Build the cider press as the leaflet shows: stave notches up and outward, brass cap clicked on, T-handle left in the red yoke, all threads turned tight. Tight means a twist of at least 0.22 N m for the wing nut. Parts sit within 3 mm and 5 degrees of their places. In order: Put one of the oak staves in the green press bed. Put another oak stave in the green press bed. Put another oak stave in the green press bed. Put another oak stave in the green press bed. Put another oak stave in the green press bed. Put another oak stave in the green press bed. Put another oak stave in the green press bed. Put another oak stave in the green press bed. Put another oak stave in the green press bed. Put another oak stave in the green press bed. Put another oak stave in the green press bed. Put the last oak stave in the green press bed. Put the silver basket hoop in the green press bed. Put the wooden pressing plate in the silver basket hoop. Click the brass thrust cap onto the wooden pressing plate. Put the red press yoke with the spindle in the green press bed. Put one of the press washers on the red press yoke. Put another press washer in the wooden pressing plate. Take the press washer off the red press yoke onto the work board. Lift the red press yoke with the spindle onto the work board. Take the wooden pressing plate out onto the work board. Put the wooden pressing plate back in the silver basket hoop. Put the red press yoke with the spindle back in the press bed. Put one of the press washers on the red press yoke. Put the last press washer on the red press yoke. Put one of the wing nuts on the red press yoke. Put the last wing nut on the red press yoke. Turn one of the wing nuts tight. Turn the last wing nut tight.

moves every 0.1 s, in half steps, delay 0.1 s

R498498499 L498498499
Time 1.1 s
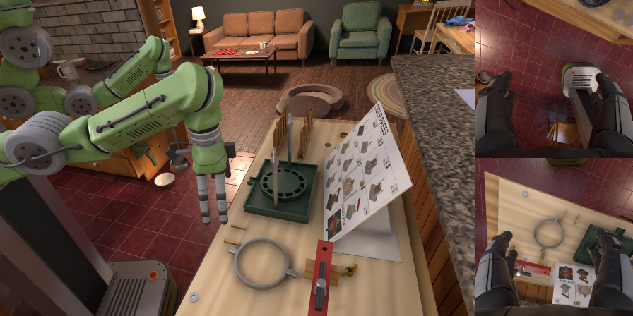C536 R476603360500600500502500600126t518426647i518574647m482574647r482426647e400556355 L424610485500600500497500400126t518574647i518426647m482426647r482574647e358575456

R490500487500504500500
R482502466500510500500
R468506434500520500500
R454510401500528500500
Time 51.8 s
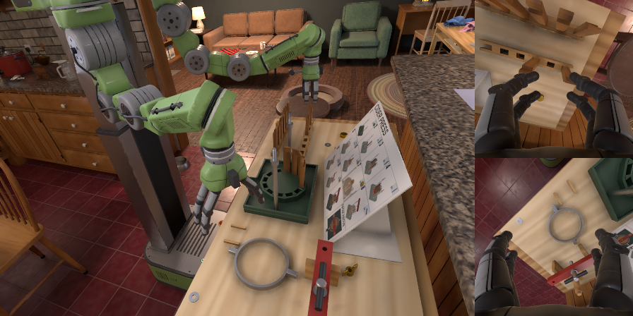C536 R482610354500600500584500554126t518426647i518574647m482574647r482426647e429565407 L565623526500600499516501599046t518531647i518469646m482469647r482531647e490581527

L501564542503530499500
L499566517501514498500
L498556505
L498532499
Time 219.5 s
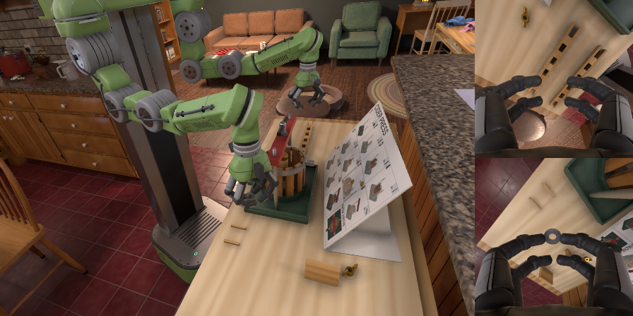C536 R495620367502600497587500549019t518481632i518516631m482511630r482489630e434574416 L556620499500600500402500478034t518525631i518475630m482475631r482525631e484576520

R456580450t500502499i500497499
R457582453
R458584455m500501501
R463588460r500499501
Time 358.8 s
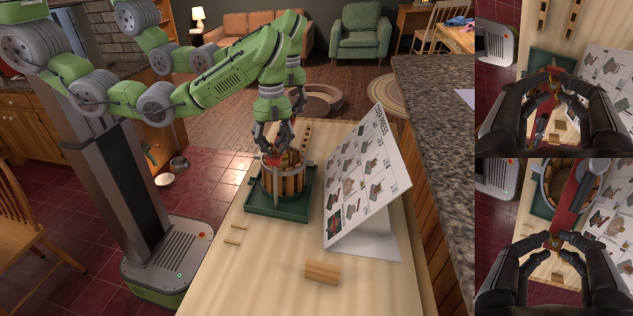C536 R512599399500600500600500495011t518487646i518514646m482516647r482486646e440564409 L531599450500600500598500479012t519514647i518485647m482486647r482514647e464558483

R494498499500620500500m500496499 L496498500501620498500i500503499
R493496501500594500500 L496498500500594500500i500503499
R495498502500550500500m500496498 L497498501500550500500
hold
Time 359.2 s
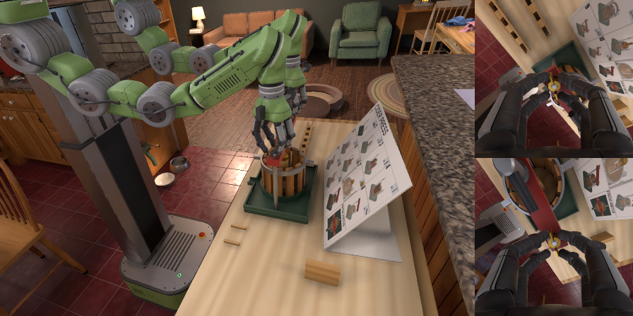C536 R512599398500600500567500425012t518486646i518514646m482515647r482486646e440564409 L531599450500600500554500416011t519514647i518486646m482486647r482515647e464559482

hold
L496498500r500498500
Rm500496499
hold
L495498502
hold
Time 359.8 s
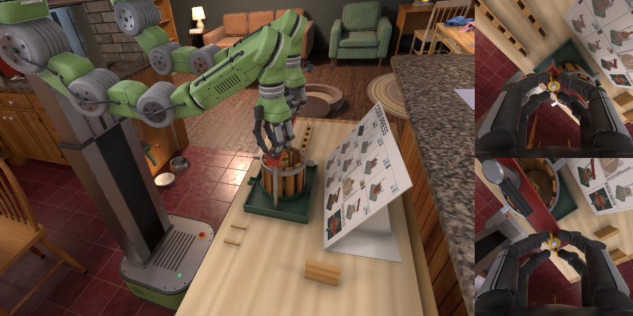C536 R512599398500600500562500421012t518486646i518514646m482514646r482486646e440565408 L532599450500600500548500412011t519514647i518486646m482486647r482514647e465560482

Lr500498499
hold
hold
R496478500500490500500m500497499 L496478500500492500500
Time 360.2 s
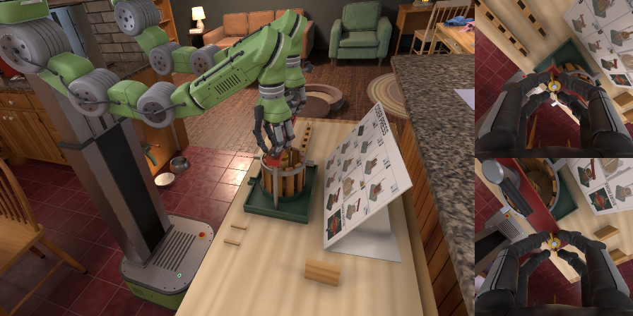C536 R512599398500600500562500421012t518486646i518514646m482514646r482486646e440565409 L531599450500600500548500412010t519514647i518487646m482486647r482514647e464560482

R494460499500474500500 L496462500500478500500i500501500
R494464499500440500500 L496466500500440500500i500499500
R493484501500406500500m500501500 L495486502500406500500r500501500
R497496501500386500500m500502501 L497496501500386500500
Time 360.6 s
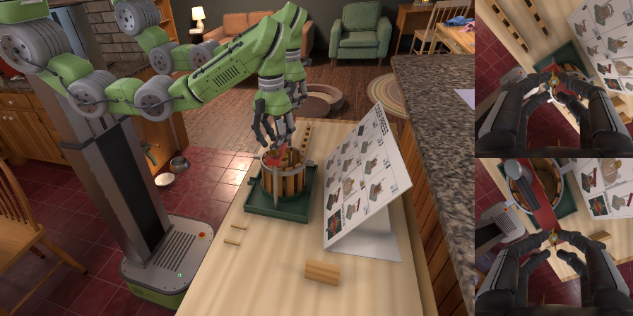C536 R512594398500600500576500436012t518486646i518514646m482511646r482486646e440559408 L531594450500600500564500423010t519514647i518488646m482486647r482513646e464555482

R497498501500382500500 L499498502500382500500
R498500499500382500500 L498498499499382502500
R497500501500382500500m500501500 L497500501499382502500
R496498500500382500500 L497498501500382500500
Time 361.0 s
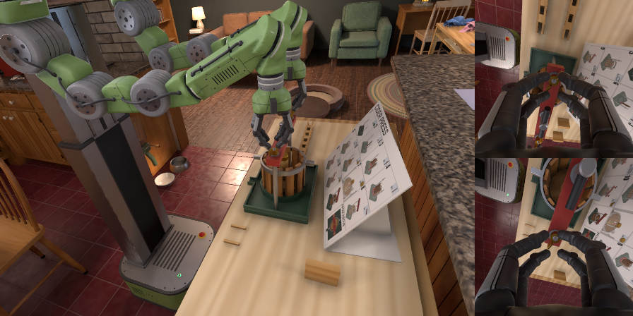C536 R512594398500600500599500512012t518486646i518514646m482513647r482486646e439556409 L531594450500600500600500494011t519514647i518486646m482486647r482514646e463550483

R496498500500382500500 L496498500500382500500
R496498500500382500500 L496498500500382500500e503492499
R496498500500384500500e500486500 L497498501500384500500e505502498
R497498501500382500500e503498499 L497498501500384500500e505504498
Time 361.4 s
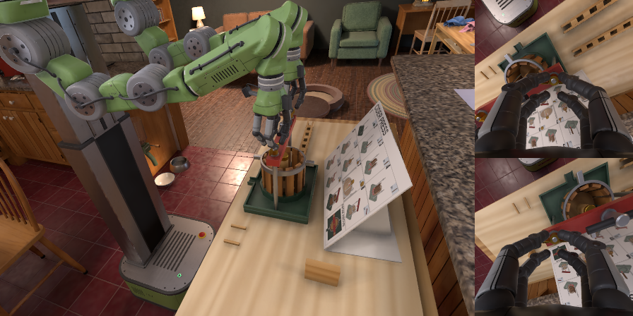C536 R512594398500600500558500581012t518486646i518514646m482514646r482486646e438552409 L531594450500600500571500570011t519514647i518486646m482486647r482514646e462546483

R497500501500382500500e508502497 L497500501499382502500e505502498
R498498499498382499500 L497498501499382502500
R498496499498382499500 L497498501500382500500e504496500
R495498502500382500500e502486501 L496498500500382500500e503504497
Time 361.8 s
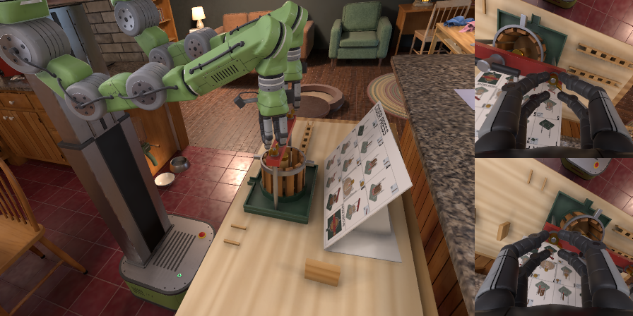C536 R512594398500600500479500598012t518486646i518514646m482514646r482486646e438552409 L531594450500600500496500600011t519514647i518486646m482486647r482514646e462546483

R495500502500392500500 L496502500500390500500
R496518500501436498500 L497518501500434500500
R498532499501488498500 L497532501500488500500
R496530500500550500500 L497528501500550500500
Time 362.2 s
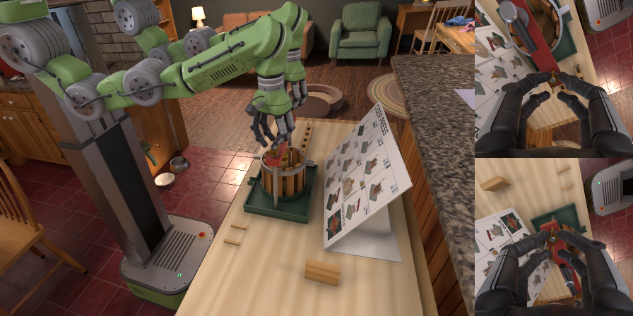C536 R512595398500600500421500561012t518486646i518514646m482514646r482486646e437550409 L531595450500600500433500574011t519514647i518486646m482486647r482514646e462546483

R498510499500594500500 L497510501498594499500
R497498501500616500500 L497498501499616497500
R496498500500618500500t500501500 L495498502501620498500i500501500
R495498502500620500500 L496498500501620498500
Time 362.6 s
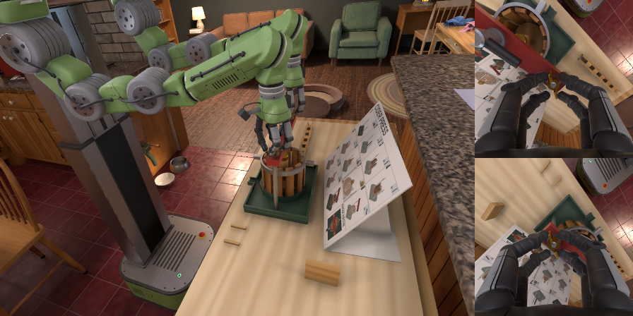C536 R512599398500600500463500593013t518485646i518514646m482514647r482486646e437555409 L532599450500600500479500598012t519514647i518485647m482486647r482514647e462551484

R496498500500620500500t500502500 L496498500500620500500
R497498501500618500500 L496500500500618500500i500503500
R497498501500618500500e509506500 L497500501501618498500e511526494
R496498500500620500500t501502500m500498500e501484498 L497498501501620498500r500499500
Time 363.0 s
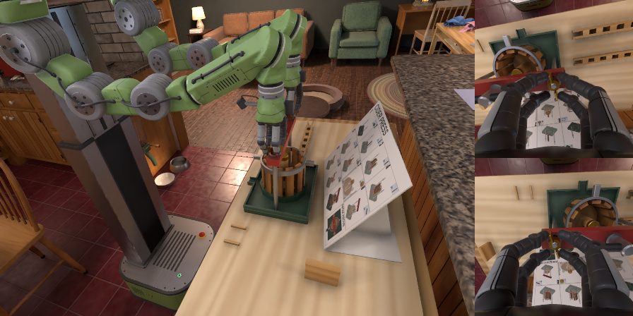C536 R512599398500600500545500590012t518485647i518514646m482515647r482486646e438560409 L531599450500600500559501580013t519514647i518484647m482486647r482515647e463555483

R496498500500620500500 L497498501501620498500i500503499
R498498499500620500500m500497499 L497498501501620498500e505502498
R496502498500620500500t500500499e506510496 L495502502500618500500i500504498
R496500498500620500500m500496499 L497498501500620500500e504496500
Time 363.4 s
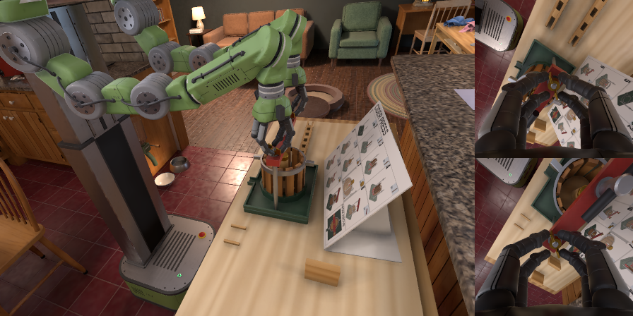C536 R512599399500600500596500526011t519487647i518514646m482516647r482486646e438559409 L531599450500600500600500509012t519514647i518485647m482486647r482515647e464559483

R496498500500620500500t499499500m500496499e501500498 L497498501501620498500
R496498500501620498500 L496498500501620498500r500498500
R496494500501610498500m500496499 L496494500501610498500
R496478500 L496478500
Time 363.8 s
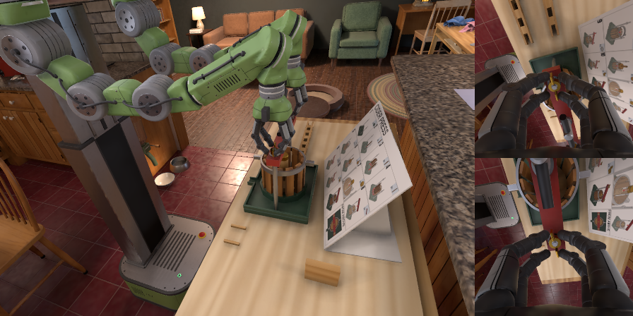C536 R512599398500600500584500445011t518486647i518514646m482515647r482486646e439560409 L531599451500600500573500432011t519514647i518487646m482486647r482515647e464560483

R496462500500504500500 L496462500500504500500r500497499
R495468502500444500500 L496468500500444500500
R493486501500406500500m500499499 L495486502500406500500i500500501r500499499
R496498500500386500500m500502500 L497498501499386502500i500498501r500501500
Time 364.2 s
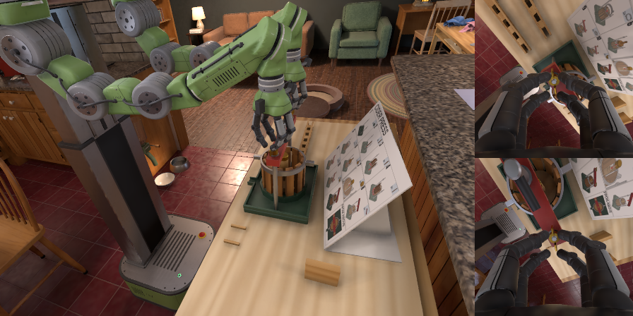C536 R512594398500600500576500435012t518486647i518514646m482512646r482486646e439558408 L531594450500600500564500423009t519514647i518488646m482486647r482513647e465556482

R498498499500382500500 L499498502499382502500
R498500499498382499500m500502501 L500498500500382500500
R497498501498382499500 L497498501500382500500
R497498501500382500500e500490500 L496498500500382500500e495464502
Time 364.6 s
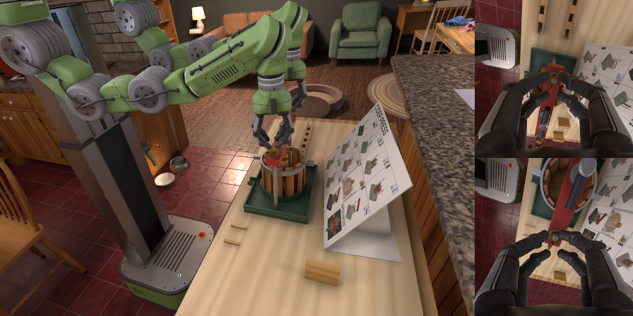C536 R512594398500600500599500511012t518486647i518514646m482513646r482486646e438554409 L531594451500600500600500494011t519514647i518486647m482486647r482514646e464551483

R497496501500382500500 L496498500500382500500
R496498500500382500500e503494499 L496498500500382500500e501488498
R496502500500382500500e501500498 L496500500500384500500e505506498
R497498501500382500500e507500499 L497498501499384502500e505502498
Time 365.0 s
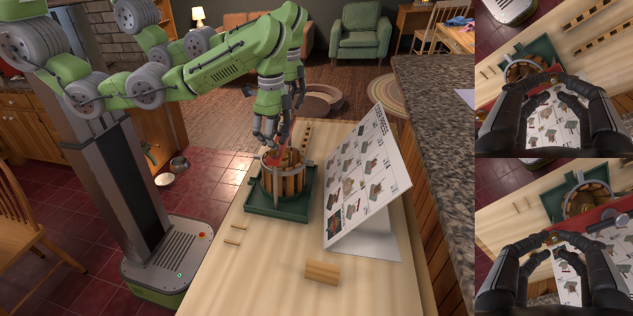C536 R512594398500600500558500581012t518486647i518514646m482514647r482486646e437552409 L531594450500600500571500570011t519514647i518486647m482486647r482514647e462546483

R498496499500382500500e504498500 L498498499499382502500e505496498
R496498500500382500500e505498498 L497500501500382500500e504500500
R496498500500382500500e503498499 L497498501500382500500e503502499
R496498500500382500500e504498502 L497496501500382500500e504500500
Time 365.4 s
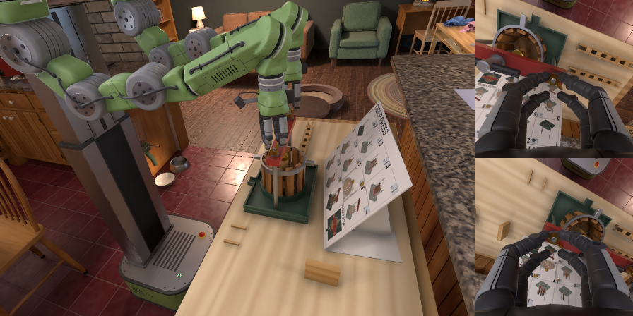C536 R512594398500600500479500598012t518486647i518514646m482514647r482486646e438552409 L531594450500600500497500600011t519514647i518486647m482486647r482514647e462547483

R497502501498392499500 L497500501500390500500
R497518501500434500500 L497518501500434500500
R497532501500488500500 L496534500498488499500
R496526500500550500500 L497528501498550499500
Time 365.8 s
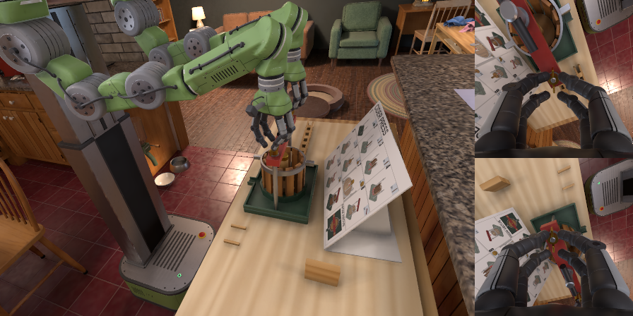C536 R512595398500600500421500561012t518486647i518514646m482514647r482486646e437552409 L531595450500600500433500574011t519514647i518486647m482486647r482514647e462546483

R497510501501594498500 L497510501500594500500
R497500501501616498500 L497498501501616498500
R496500500500620500500 L496498500501620498500
R496498500500620500500 L496498500500620500500i500502499
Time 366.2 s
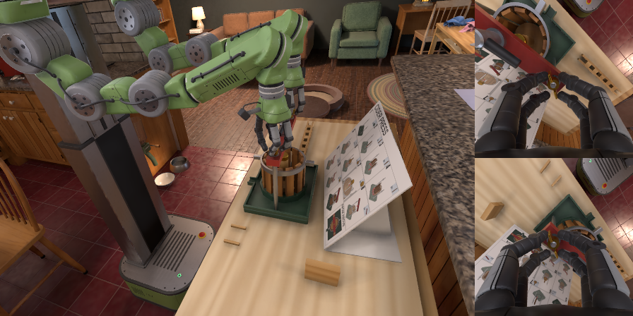C536 R512599398500600500463500593013t518485647i518514646m482514647r482486646e438557409 L531599450500600500480500598013t519514647i518485647m482486647r482515647e462551483

R496498500500618500500t501502499 L495498502500620500500
R496498500500620500500 L497498503501620498500
R496498500500618500500 L497500501501618498500i500503499
R497498501500618500500m500498499 L497498501501618498500
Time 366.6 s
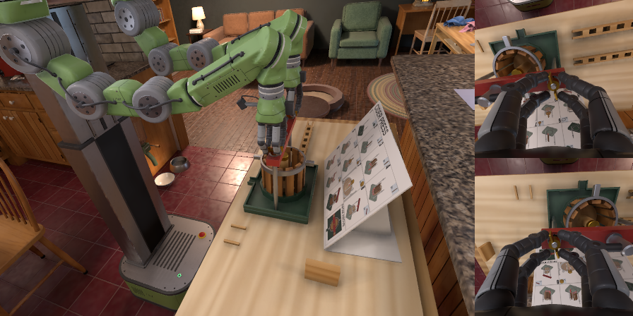C536 R512599398500600500545500589012t519486646i518514646m482515647r482486646e439561409 L531599450500600500560500580013t519514647i518484647m482486647r482515647e463555483

R497498501500620500500 L496498500500620500500
R496498500500620500500t500501500m500497499 L497500501500620500500i500504499
R496498500500620500500m500497499 L497500501501618498500e505504498
R496498500500618500500 L497498501501618498500
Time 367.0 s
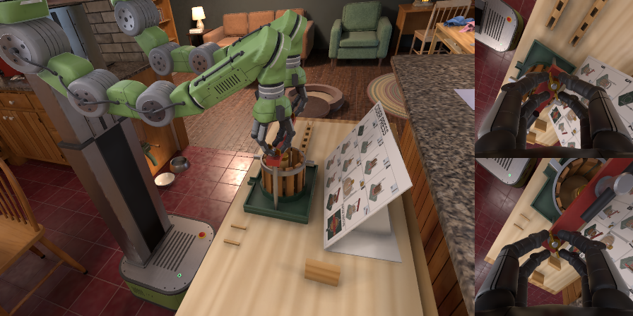C536 R512599399500600500597500526011t519486646i518514646m482516647r482486646e440564409 L531599450500600500600500508012t519514647i518485647m482486647r482515647e464559483

R494498499500618500500t500499500 L496496500501620498500e503496499
R494498499500620500500m500496498 L496498500500620500500
R496498498501612498500 L496498500500612500500
R496498500501572498500 L497498501499574497500
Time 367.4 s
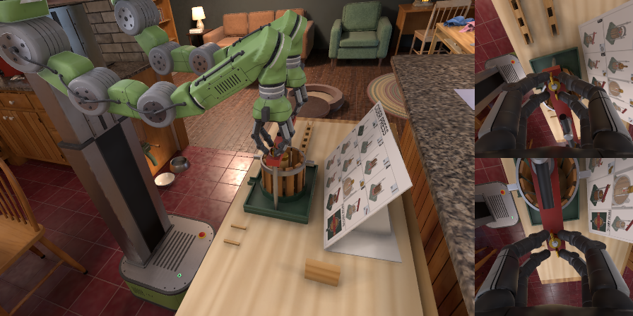C536 R512599398500600500584500445012t519486646i518514646m482515647r482486646e440564409 L531599450500600500573500432011t519514647i518486647m482486647r482515647e464559483

R494496499500530500500 Lr500498499
L496498500500504500500
Rm500497499
R495498502m500497500
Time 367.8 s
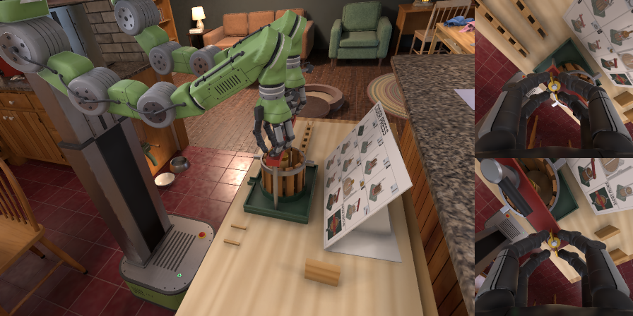C536 R512599398500600500561500421012t519486646i518514646m482514646r482486646e440565408 L531600450500600500547500412010t519514647i518487646m482486647r482515647e464560483

R495494502500498500500 L496494500500498500500r500498500
R495478502501488498500 L496478500500490500500i500501500
R496464500501474498500 L496464500500474500500r500497500
R496468500500438500500 L495468502500440500500r500498499
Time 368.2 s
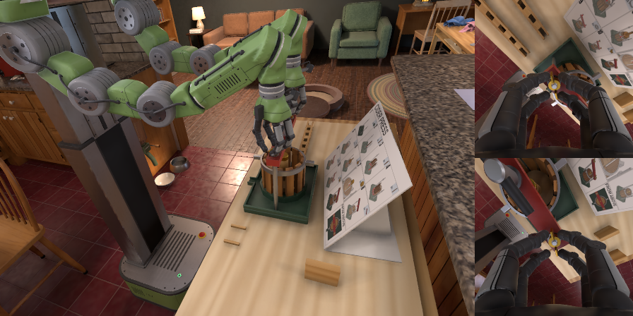C536 R512598398500600500564500423012t519486646i518514646m482514647r482486646e440563408 L531598450500600500550500413010t519514647i518487646m482486647r482514647e465559482

R496484500500404500500m500499500 L495486502500406500500i500499500r500501500
R496496500500386500500m500502500 L497498501500386500500
R497498501500384500500 L500500500500382500500
R497500501500384500500 L497498501500382500500
